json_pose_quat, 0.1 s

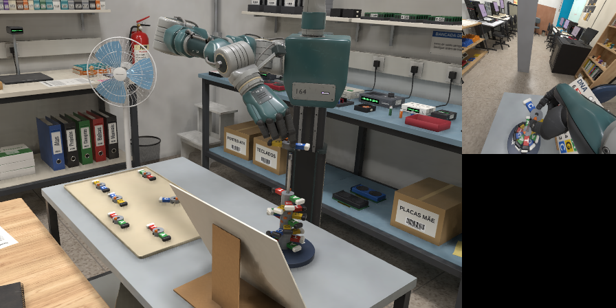R 584 -3 1143, -22 36 -91, 84 54 1, 13, tips 16 28 124, 15 66 125, 7 45 63, -10 43 56, -22 41 51. Base. Camera 1581 106 1457, -92 -22 -33, -24 97 2
{"arm": {"position": [0.584, -0.003, 1.143], "rotation": [0.186, -0.466, -0.858, -0.107], "gripper": 0.013, "thumb": [0.016, 0.028, 0.124], "index": [0.015, 0.066, 0.125], "middle": [0.007, 0.045, 0.063], "ring": [-0.010, 0.043, 0.056], "little": [-0.022, 0.041, 0.051]}, "base": [0.000, 0.000, 0.000]}

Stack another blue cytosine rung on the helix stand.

{"arm": {"position": [0.576, 0.002, 1.135], "gripper": 0.000, "thumb": [0.017, 0.041, 0.121], "index": [0.016, 0.054, 0.122], "ring": [-0.010, 0.044, 0.056], "little": [-0.021, 0.041, 0.051]}}
